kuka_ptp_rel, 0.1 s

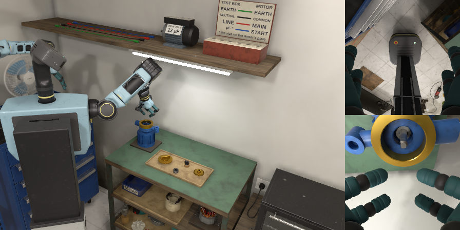R joints -27 130 -7 102 102 -42 -18, 468 -498 203, 21 -25 -95, 75 66 -1, 30, tips 19 -23 109, 19 23 109, -19 23 109, -19 -23 109. L joints 144 8 -131 79 -31 81 -44, 473 42 416, 0 0 -100, 0 -100 0, 112, tips 19 66 131, 19 -66 131, -19 -66 131, -19 66 131. Torso joints 813. Base. Camera -1115 -223 1038, 86 -23 -46, -24 -97 4

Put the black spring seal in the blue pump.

R: GRIP(32.7)
R: SET_thumb({thumb_x 0.0, thumb_y -2.0, thumb_z 2.9})
R: SET_index({index_x 0.0, index_y 2.1, index_z 2.9})
R: SET_middle({middle_x 0.0, middle_y 1.6, middle_z 2.4})
R: SET_ring({ring_x 0.0, ring_y -1.6, ring_z 2.4})
